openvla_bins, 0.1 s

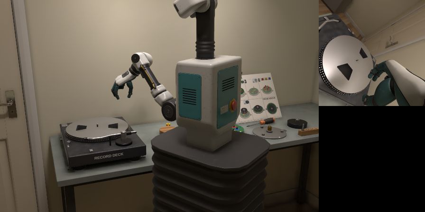R -190 -52 1782, -9 82 56, -96 7 -25, 42, tips 15 15 125, 23 72 126, 6 72 126, -10 41 67, -21 39 59. Base. Camera 716, -1 -96 -29

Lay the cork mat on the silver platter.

138 121 131 133 126 129 84 128 128 128 128 126 128 128 127 128 128 128 128 128 128 128 128 128 128
